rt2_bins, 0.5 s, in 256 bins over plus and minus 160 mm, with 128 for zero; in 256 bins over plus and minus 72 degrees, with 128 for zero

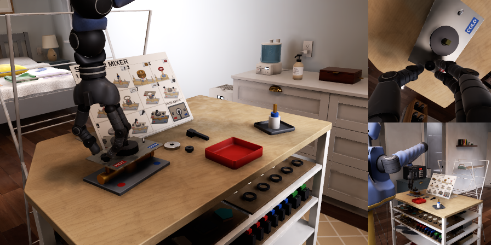R 792 181 104, -2 -1 -100, -93 -36 2, 26, tips 0 -25 176, 15 23 178, -15 23 178. Camera 233 694 420, 50 -80 -33, -85 -52 -4

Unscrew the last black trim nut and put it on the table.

0 128 127 128 128 128 31 212 128 128 128 128 128 128 128 128 128
